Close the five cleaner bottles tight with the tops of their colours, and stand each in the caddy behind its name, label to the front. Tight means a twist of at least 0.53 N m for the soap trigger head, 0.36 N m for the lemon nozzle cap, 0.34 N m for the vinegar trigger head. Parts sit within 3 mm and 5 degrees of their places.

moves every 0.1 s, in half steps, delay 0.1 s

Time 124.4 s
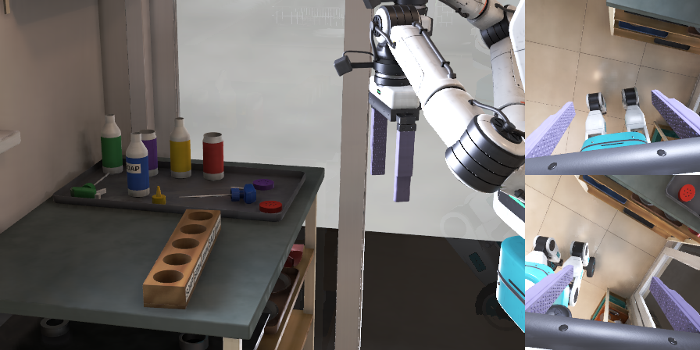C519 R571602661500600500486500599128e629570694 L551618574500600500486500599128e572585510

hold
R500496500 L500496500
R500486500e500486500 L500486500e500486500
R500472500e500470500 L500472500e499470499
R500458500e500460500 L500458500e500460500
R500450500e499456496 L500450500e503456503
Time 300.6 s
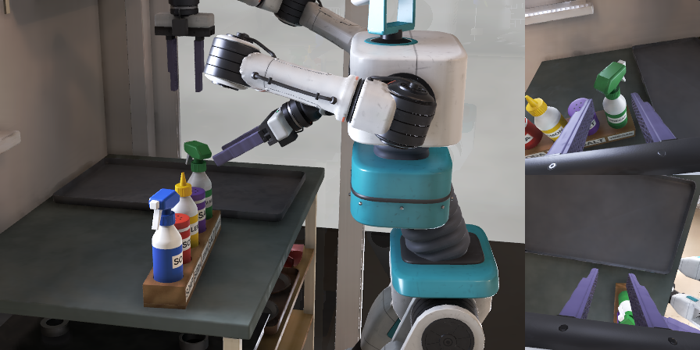C519 R456609717500600500598500479048e523564750 L477634670417553519522500597062e489571604

B458500500
B464500500
B478500500
hold
hold
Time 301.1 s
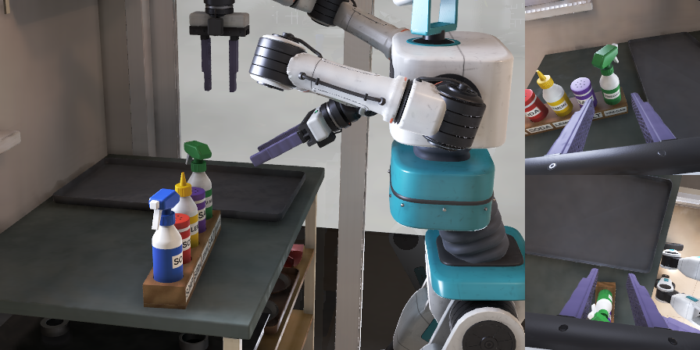C519 R475608715499600500598501479048e538564748 L496634667417552519522500597062e505571602

hold
hold
hold
hold
hold
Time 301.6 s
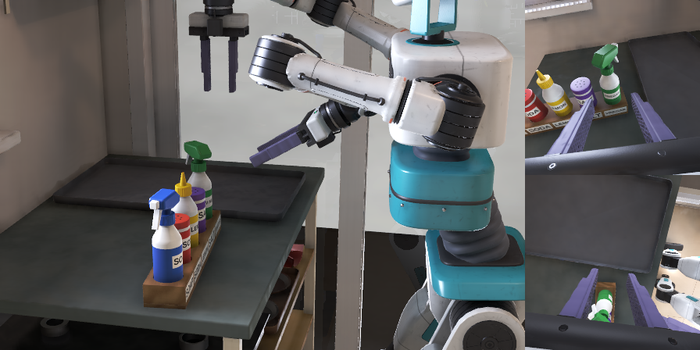C519 R474609715500600500598500479048e538564748 L495634667417552519522500597062e504571602

hold
hold
hold
hold
hold
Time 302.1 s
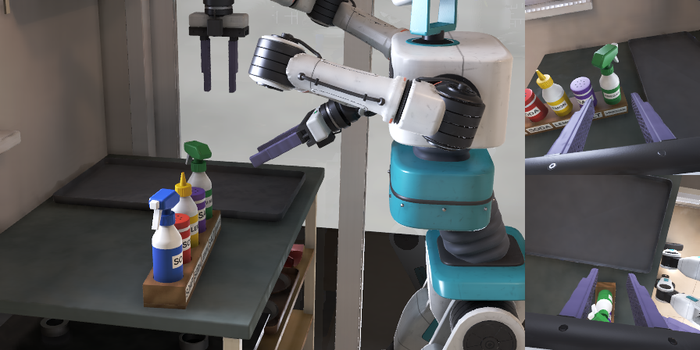C519 R474609715500600500598500479048e538564748 L495634667417552519522500597062e504571602

hold
hold
hold
hold
hold
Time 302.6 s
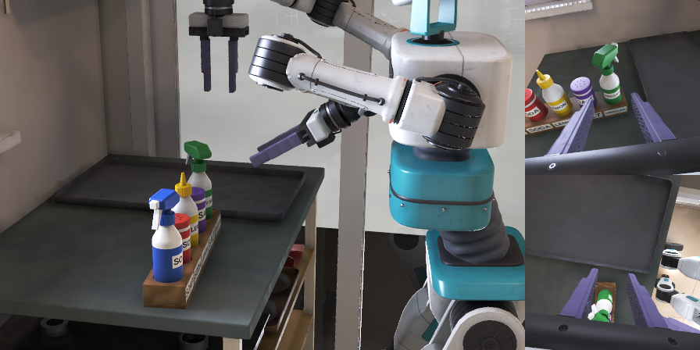C519 R474609715500600500598500479048e538564748 L495634667417552519522500597062e504571602

done
